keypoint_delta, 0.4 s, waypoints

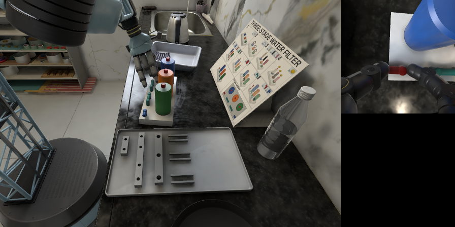R -63 456 764, 41 91 -11, -8 -8 -99, 26, tips 0 -26 176, 30 100 174, 0 23 178, -30 100 174. Base. Camera 516, 2 69 72, 100 -3 0

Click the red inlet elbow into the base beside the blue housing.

R499495501501500505500499496t500499500i500498501m500500499r500497501
